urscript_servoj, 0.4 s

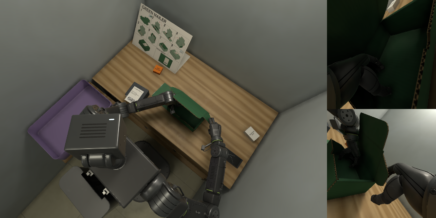R joints 11 45 -30 102 77 -26 -36, 515 -165 136, 36 35 -86, 61 61 50, 53, tips 13 8 104, 15 76 104, 5 71 105, -8 34 56, -18 33 50. L joints 20 13 -34 86 20 -58 -1, 525 56 35, 3 3 -100, -84 54 -1, 50, tips 10 -6 104, 21 -68 105, 6 -70 105, -9 -34 56, -18 -32 50. Torso joints 806. Base. Camera 131 -141 1223, 23 22 -95, 70 -72 1
servoj([0.1972, 0.7821, -0.5171, 1.7806, 1.3426, -0.4560, -0.6345]) # right
rq_move(87) # right
set_thumb([0.013, 0.008, 0.104]) # right
set_index([0.015, 0.076, 0.104]) # right
set_middle([0.005, 0.071, 0.105]) # right
set_ring([-0.008, 0.034, 0.056]) # right
set_little([-0.018, 0.033, 0.050]) # right
servoj([0.3424, 0.2252, -0.5955, 1.5008, 0.3473, -1.0124, -0.0147]) # left
rq_move(97) # left
set_thumb([0.010, -0.006, 0.104]) # left
set_index([0.021, -0.068, 0.105]) # left
set_middle([0.006, -0.070, 0.105]) # left
set_ring([-0.009, -0.034, 0.056]) # left
set_little([-0.018, -0.032, 0.050]) # left
set_torso([0.806])
set_base([0.000, 0.000, 0.0000])

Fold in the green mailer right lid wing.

servoj([0.1450, 0.7464, -0.5246, 1.8160, 1.2400, -0.3856, -0.5674]) # right
rq_move(131) # right
set_index([0.021, 0.066, 0.105]) # right
set_little([-0.018, 0.033, 0.049]) # right
servoj([0.3411, 0.2167, -0.6026, 1.4582, 0.3362, -0.9847, -0.0190]) # left
rq_move(88) # left
set_thumb([0.017, -0.011, 0.105]) # left
set_index([0.020, -0.082, 0.105]) # left
set_middle([0.005, -0.071, 0.105]) # left
set_little([-0.018, -0.033, 0.050]) # left
set_torso([0.803])
set_base([0.000, 0.000, 0.0004])
